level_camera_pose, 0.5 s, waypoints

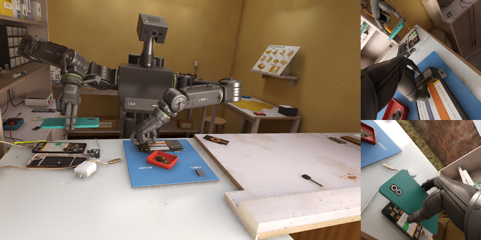R -318 273 699, -7 100 -3, 30 -1 -95, 72, tips 12 -2 105, 19 82 105, 5 82 106, -9 36 47, -19 35 43. L -93 359 761, 0 100 0, 93 0 36, 16, tips 14 -20 91, 15 -60 92, 5 -38 53, -9 -36 47, -19 -35 43. Base. Camera 375, 4 31 95, 99 -12 0
R420568425493600497530499405072t500500500i500500500m500500500r500500500l500500500 L477590440500600500593500536016t500500500i500500500m500500500r500500500l500500500 B500500500

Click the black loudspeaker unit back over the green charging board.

R420568425493600497531499405056t502535498i500482501m500483499l501499500 L477590440500600500594500535018t500501500i500498500m500500501l501500501
